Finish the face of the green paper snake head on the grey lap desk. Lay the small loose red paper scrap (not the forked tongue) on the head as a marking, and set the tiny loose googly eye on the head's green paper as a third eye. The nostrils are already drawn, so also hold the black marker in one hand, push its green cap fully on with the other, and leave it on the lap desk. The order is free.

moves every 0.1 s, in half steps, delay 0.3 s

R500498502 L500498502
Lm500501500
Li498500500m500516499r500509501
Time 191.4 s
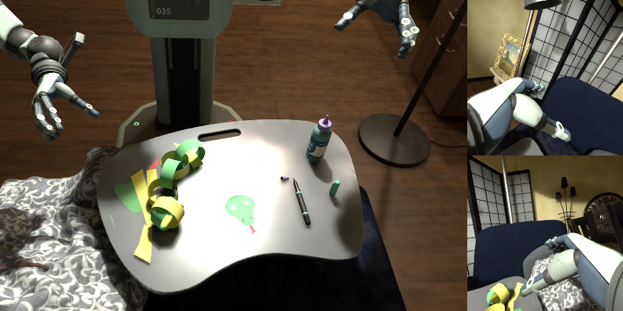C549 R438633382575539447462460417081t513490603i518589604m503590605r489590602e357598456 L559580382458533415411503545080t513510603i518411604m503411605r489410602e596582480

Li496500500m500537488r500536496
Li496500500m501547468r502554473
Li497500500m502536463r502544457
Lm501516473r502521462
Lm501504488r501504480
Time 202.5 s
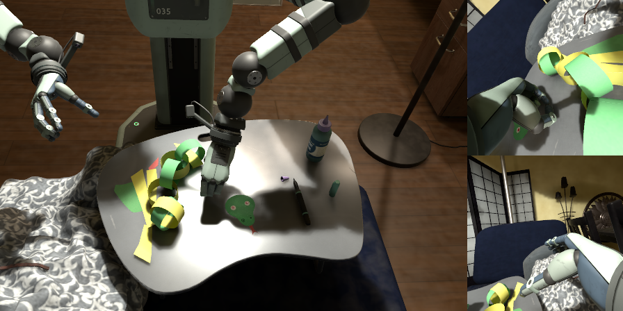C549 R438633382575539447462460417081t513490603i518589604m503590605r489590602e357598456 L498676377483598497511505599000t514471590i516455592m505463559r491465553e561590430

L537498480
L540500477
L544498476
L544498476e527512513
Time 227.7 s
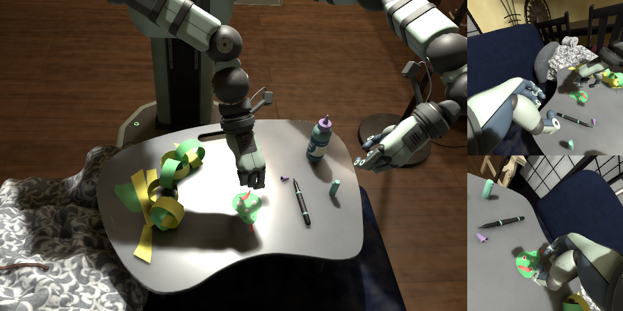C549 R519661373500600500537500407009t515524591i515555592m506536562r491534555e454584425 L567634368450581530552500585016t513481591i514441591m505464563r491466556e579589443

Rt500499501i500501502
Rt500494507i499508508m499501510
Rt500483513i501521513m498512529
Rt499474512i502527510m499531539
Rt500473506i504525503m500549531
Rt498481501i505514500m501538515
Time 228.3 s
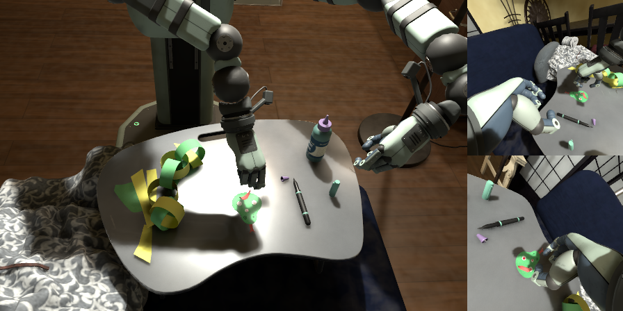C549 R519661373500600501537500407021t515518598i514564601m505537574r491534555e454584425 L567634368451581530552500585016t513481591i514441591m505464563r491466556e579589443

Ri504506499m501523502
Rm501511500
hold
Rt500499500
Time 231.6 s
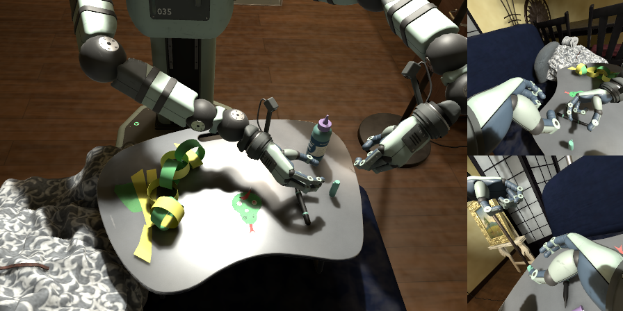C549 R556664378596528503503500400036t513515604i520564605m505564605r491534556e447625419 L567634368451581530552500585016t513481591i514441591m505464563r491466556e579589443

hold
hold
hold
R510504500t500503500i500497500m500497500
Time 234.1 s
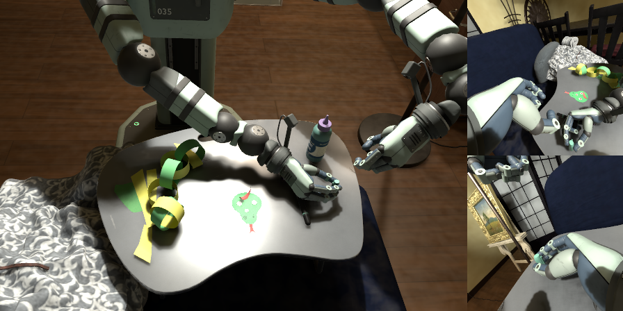C549 R566671377596528503503500400008t513529604i520549606m505550605r491534554e460632426 L567634368451581530552500585016t513481591i514441591m505464563r491466556e579589443

Rr500500498
hold
Rr500501498 Li500499501
Lt501502503i500496505m500500503
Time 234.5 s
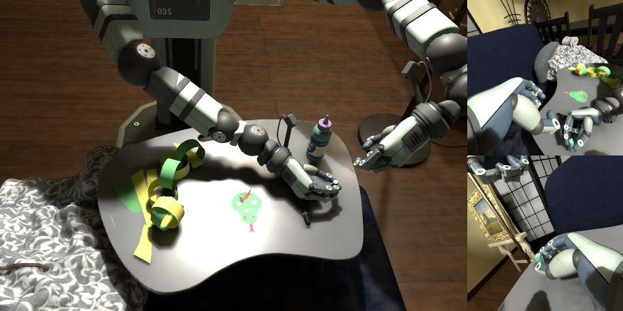C549 R566671377596528503503500400008t513529604i520548605m506550605r491534551e460632426 L567634368451581530552500585016t513481591i514441591m505464563r491466556e579589443

Lt501510511i501487512m499496519
Rm499495498r500501498 Lt502521514i502478513m498476537
Lt501525509i505477507m498456537
Lt499519502i505487501m500455522
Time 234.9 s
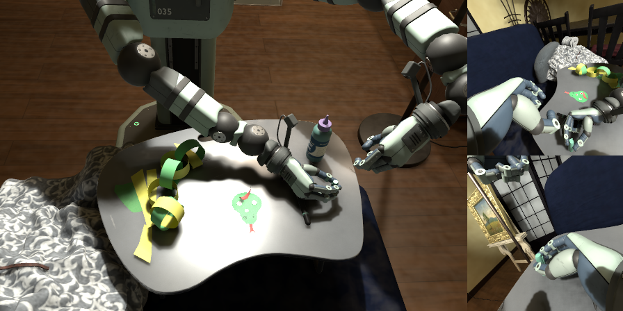C549 R566671377596528503503500400008t513529604i520548605m506550605r491535549e460632426 L567634368451581530552500585021t514484595i514435598m506464568r491466556e579589443

Lt498510499i504493499m502467507
Lt498505499m502484500
hold
hold
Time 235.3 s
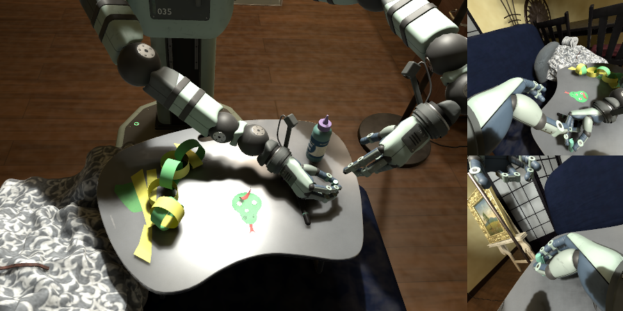C549 R566671377596528503503500400008t513529604i520548605m505550605r491535547e460632426 L567634368451581530552500585077t514507604i519414605m504421605r491466556e579589443

hold
hold
hold
hold
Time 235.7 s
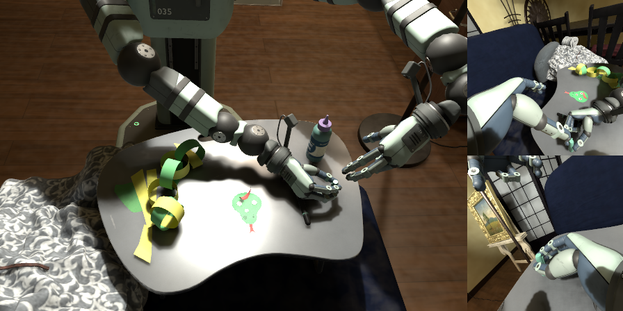C549 R566671377596528503503500400008t513529604i520548605m505550605r491535547e460632426 L567634368451581530552500585080t513510603i520411604m505410605r491466556e579589443

hold
hold
R495484503 L495498505495504497500t500494501i500505501m500503500
R490468502 L493498508491508494500t500490501i500508501m500507500
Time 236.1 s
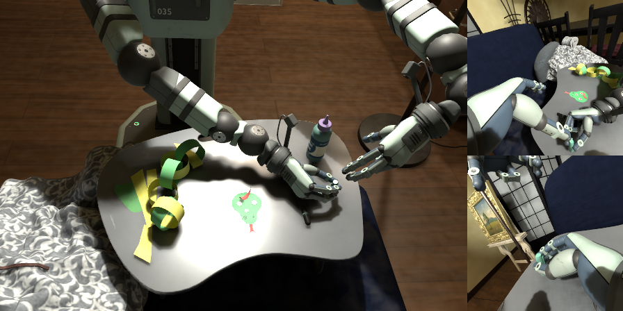C549 R566671377596528503503500400008t513529604i520549605m505550605r491535547e460632426 L567634368451581530552500585080t513510603i520411604m505410605r491466556e579589443

R482450502e470474476 L488498513484514491500t500488501i500511501m500510500
R474440503500500498500 L485498515479518490500t500488500i500510500m500511500
R454442504 L485498515477522487500t500489500i500510500m500511500
R432452508500498498500 L485498515476522485500t500489500i500511500m500511500
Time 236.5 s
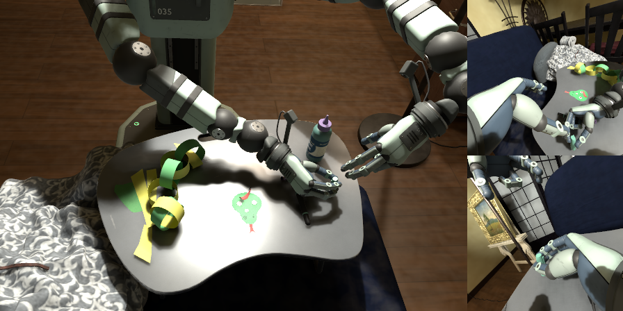C549 R564664377596528503503500400008t513529604i520548605m505550605r491535547e456628423 L566634370457586527558504581067t513500605i520421606m505419605r491466556e580587445

R412460511501498496500 L483498516474522485500t500489500i500511500m500511500
R402464513501498496500 L483498516474524485500t500494500i500511500m500511500
R401466513501498496500 L485498517474524485500t500496500i500505500m500510500
R401466513501498496500e402478490 L485500517474524483500t500497500i500505500m500505500
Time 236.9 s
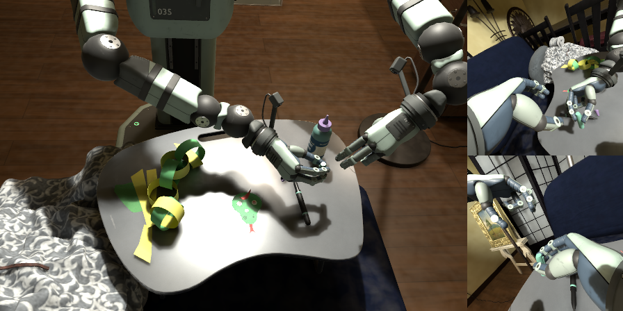C549 R552655378596526503503500400008t513529604i520548605m505550605r491535547e441620416 L564634372468593518570510571044t513488605i520432606m505431605r491466556e583583450

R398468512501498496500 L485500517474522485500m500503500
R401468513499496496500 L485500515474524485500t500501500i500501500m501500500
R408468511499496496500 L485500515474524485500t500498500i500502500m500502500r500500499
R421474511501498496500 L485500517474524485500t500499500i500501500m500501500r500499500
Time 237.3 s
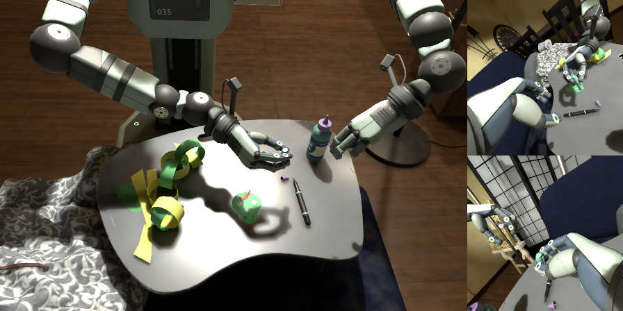C549 R531648380597523504504500400008t513529604i520548605m505550605r491535547e419614413 L562635375481598505582513556031t513484605i520440606m505439605r491466556e584579456

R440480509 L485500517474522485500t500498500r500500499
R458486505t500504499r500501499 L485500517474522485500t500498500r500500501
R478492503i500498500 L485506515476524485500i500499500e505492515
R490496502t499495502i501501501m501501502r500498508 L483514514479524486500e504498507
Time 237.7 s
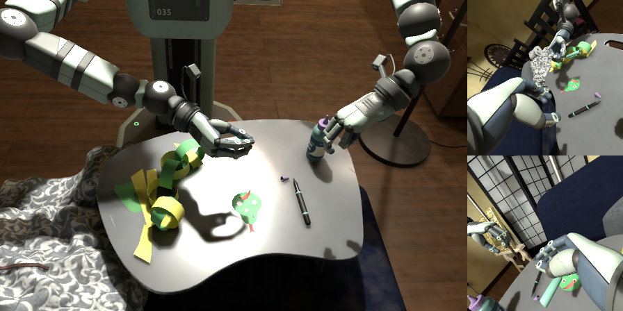C549 R514642382598521506506500400000t514536602i519545604m505546603r491535547e403610416 L559635377491599489592512538029t513483605i520441605m505441605r491466555e585576460

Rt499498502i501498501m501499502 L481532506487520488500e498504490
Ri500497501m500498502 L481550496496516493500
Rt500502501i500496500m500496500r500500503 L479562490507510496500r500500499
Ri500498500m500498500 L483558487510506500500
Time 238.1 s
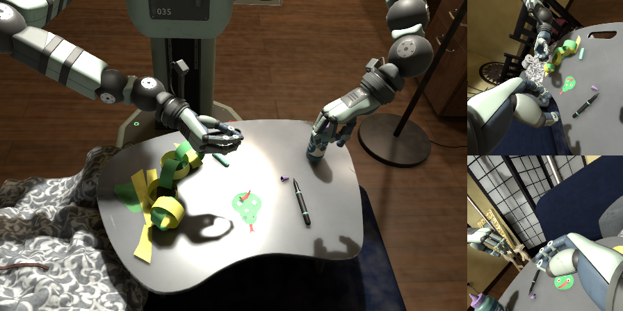C549 R511641383598521506506500400000t513534603i520546605m505546605r491534553e400608417 L556639379498597475598507521028t513481605i520440606m505441605r491466556e586574463

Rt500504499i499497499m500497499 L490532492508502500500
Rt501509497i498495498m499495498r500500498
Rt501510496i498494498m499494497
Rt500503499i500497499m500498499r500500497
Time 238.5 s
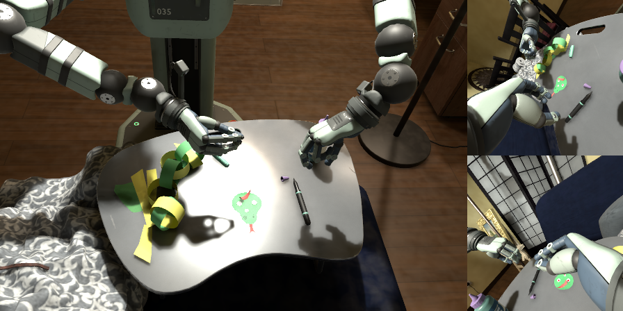C549 R511642382598521506506501400000t513535605i520543606m505543606r491534555e400608417 L553650377498598481599505516028t513481605i520440606m505441605r491466555e583578455

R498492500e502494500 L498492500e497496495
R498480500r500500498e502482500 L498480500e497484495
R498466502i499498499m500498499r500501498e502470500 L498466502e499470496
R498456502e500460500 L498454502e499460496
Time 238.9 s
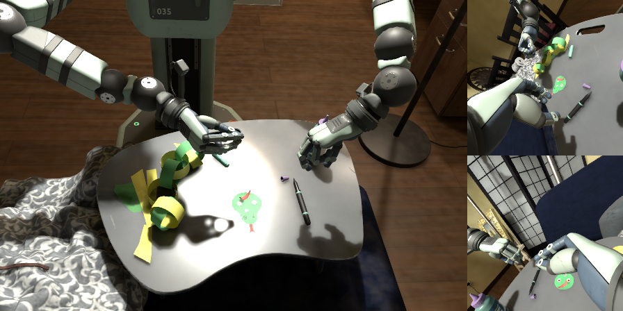C549 R512641382598521506506500400000t512536604i520542605m505542605r491534553e400608417 L553649377498598481599505516028t513481605i520440606m505441605r491466555e583578455

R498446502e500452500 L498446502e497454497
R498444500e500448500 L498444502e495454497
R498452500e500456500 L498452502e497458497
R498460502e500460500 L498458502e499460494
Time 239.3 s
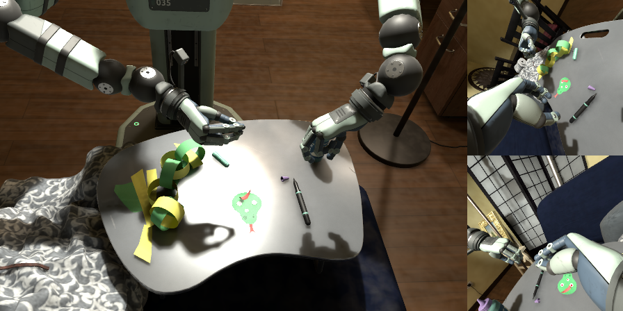C549 R512630383598521506506500400000t512535604i520542605m505542605r491535551e400600417 L553639377498598481599505516028t513481605i520440606m505441605r491466555e583569455

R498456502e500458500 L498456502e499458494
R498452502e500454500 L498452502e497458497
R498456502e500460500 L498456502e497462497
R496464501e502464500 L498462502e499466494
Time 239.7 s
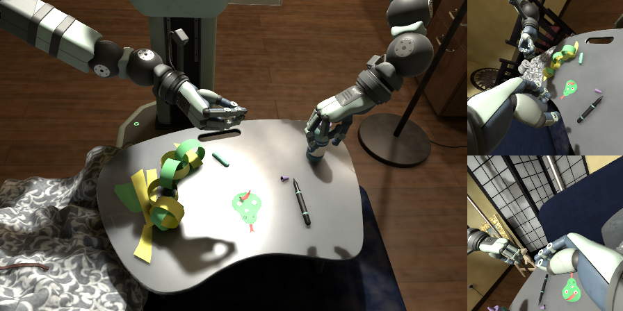C549 R512621382598521506506500400000t512535604i520542605m505542605r491535551e400590417 L553630377498598481599505516028t513481605i520440606m505441605r491466555e583560455

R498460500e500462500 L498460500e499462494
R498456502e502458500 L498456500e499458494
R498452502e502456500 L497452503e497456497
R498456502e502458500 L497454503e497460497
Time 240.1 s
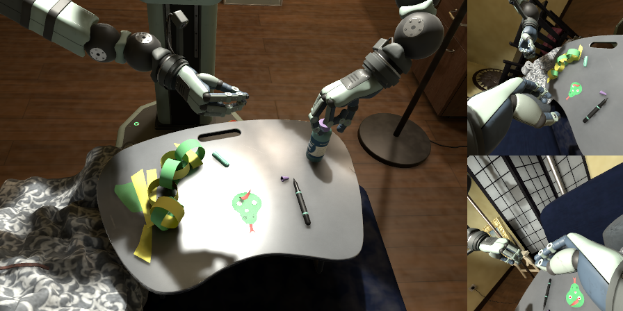C549 R511614382598521506506500400000t512535604i520542605m505542605r491535551e400581417 L553622377498598481599505516028t513481605i520440606m505441605r491466555e583552455

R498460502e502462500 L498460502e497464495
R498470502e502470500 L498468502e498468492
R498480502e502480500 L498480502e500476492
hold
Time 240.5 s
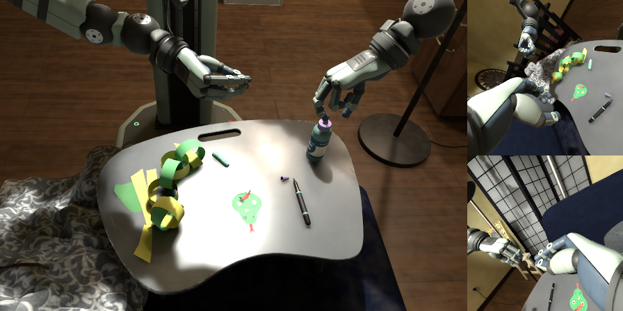C549 R512605382598521506506500400000t512535604i520542605m505542605r491535551e400572417 L553613377498598481599505516028t513481605i520440606m505441605r491466555e583543455

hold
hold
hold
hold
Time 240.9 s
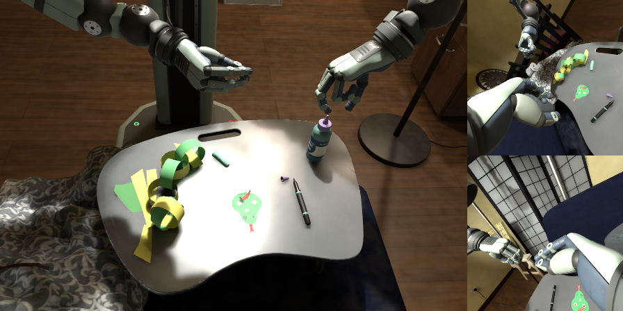C549 R512603382598521506506500400000t512535604i520542605m505542605r491535551e400570417 L553611377498598481599505516028t513481605i520440606m505441605r491466555e583539454

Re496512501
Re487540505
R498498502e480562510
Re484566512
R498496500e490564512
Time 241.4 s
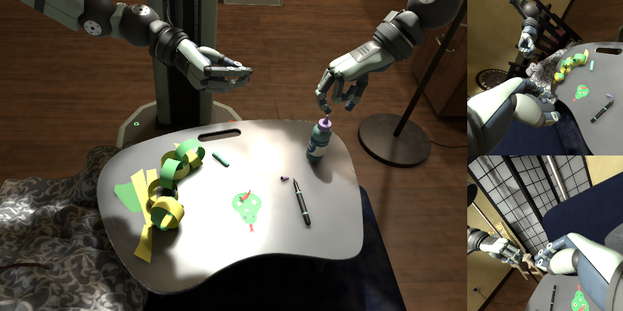C549 R512603383598521506506500400000t512535604i520542605m505542605r491535551e399573417 L553611377498598481599505516028t513481605i520440606m505441605r491466555e583540455

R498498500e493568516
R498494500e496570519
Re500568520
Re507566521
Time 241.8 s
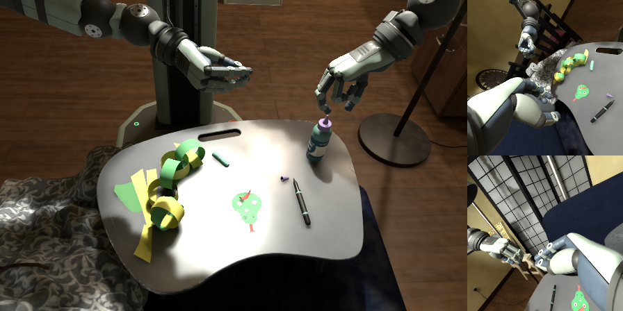C549 R512603383598521506506501400000t512535604i520542605m505542605r491535551e396587420 L553611377498598481599505516028t513481605i520440606m505441605r491466555e583539455

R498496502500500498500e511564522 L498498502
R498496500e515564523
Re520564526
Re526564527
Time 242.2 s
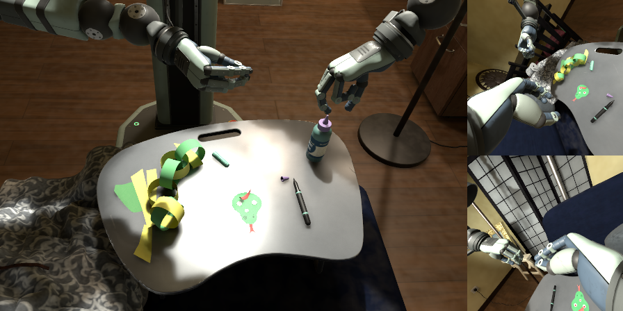C549 R512603383598521506506501400000t512535604i520542605m505542605r491535551e397601425 L553611377498598481599505516028t513481605i520440606m505441605r491466555e583539455

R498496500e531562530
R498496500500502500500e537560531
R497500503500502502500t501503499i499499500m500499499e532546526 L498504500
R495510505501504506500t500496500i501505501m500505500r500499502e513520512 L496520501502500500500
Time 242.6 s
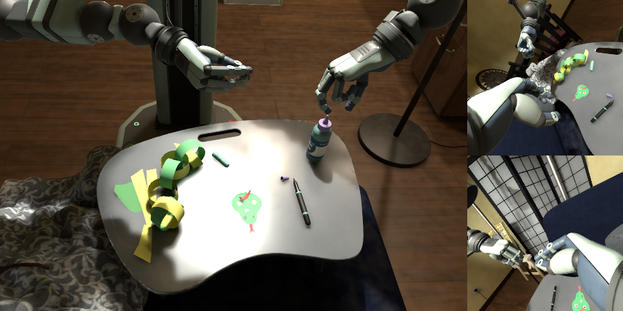C549 R512603383598521506506501400000t512535604i520542605m505542605r491535551e402614430 L553611377498598481599505516028t513481605i520440606m505441605r491466555e583540455

R496518509501506512500t500488500i500513500m500513500r500499504e495494497 L495540497506500501500
R495530513502510520500t500484500i501516500m500516500r500499504e489478486 L493560495509500502500
R493540516505512525500i500514499m500513500r500500503e492476483 L492578493511502502500
R494546518506514529500 L494586493513502501500
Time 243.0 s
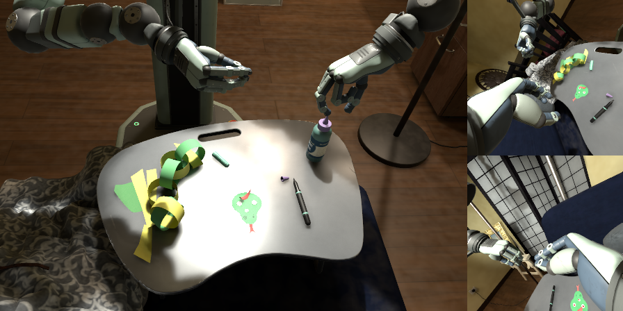C549 R511604383597524504504501400000t513534604i520544606m505545605r492534552e405619433 L553614377498598482599505516028t513481605i520440606m505441605r491466555e583542452

R494548518505516534500 L492588491513500501500
R494548520505516534500 L492590491511500502500
R494548520505516534500 L492588493510500500500
R494550520507516533500 L493580495508500500500
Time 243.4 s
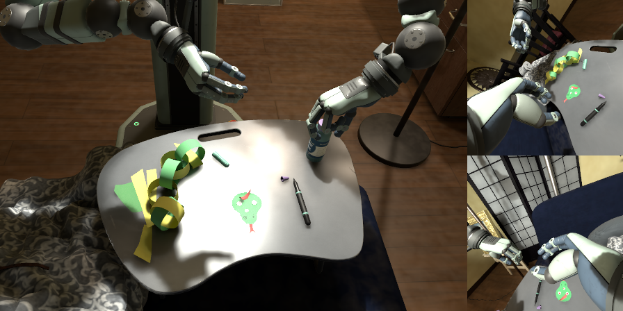C549 R510615386589545496493505400027t513520604i520560606m505560605r491534555e405616431 L552633375496600492599505516028t513481605i520440606m505441605r491466555e580552443

R493548516505516534500 L493570495504500501500
R495546515505516532500e578536518 L495564497502500502500
R496546517505516532500e590556540 L495562497
R494550518507518533500e591560554 L496562499
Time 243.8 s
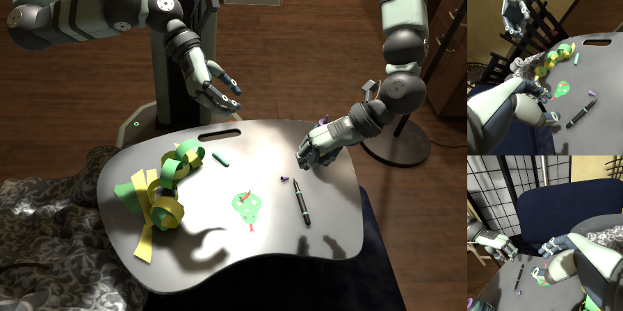C549 R508626389575566488480505402028t513519604i520560606m505560605r491534555e413617429 L550651373495600499599505516028t513481605i520440606m505441605r491466555e575565436

R493552516507518533500e574542552 L496558499
R496556517507518533500 L496550499
R497560515507518531500 L496536499500500498500
R499562513508520529500e528500506 L496516501
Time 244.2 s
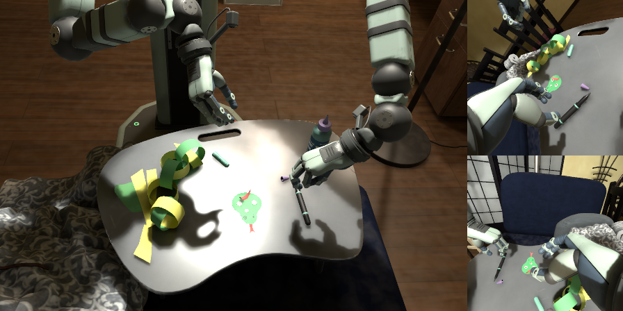C549 R507636392558580484469504405028t513519604i520560606m505560605r491534555e431628439 L550663373494600499599506516028t513481605i520440606m505441605r491466555e572576433

R498562511508520527500e527494500
R500562510509520525500e530490498
R502562510509520525500
R504562507509520523500
